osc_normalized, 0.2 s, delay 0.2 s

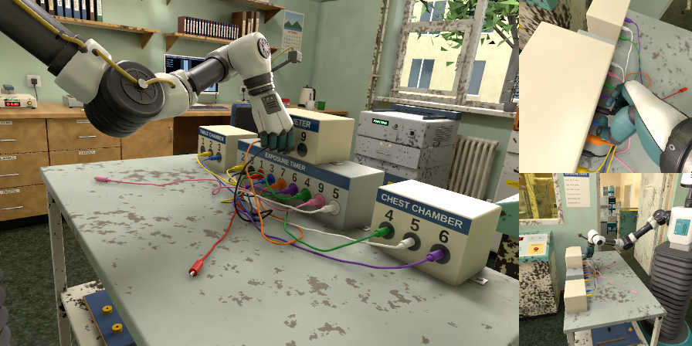R 494 -571 940, 52 7 -85, -60 -68 -42, 11, tips 17 29 106, 17 65 108, 6 44 74, -10 40 66, -22 40 59. Base. Camera -319 -746 1109, 93 25 -27, 28 -96 8

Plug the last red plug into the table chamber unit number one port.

[-0.100, 0.054, 0.052, 0.026, 0.097, 0.335, 0.77, 0.000, 0.000, 0.000, 0.000, 0.000, 0.000, 0.000, 0.000, 0.000, 0.000, 0.000, 0.000, 0.000, 0.000, 0.000, 0.000, 0.000, 0.000]
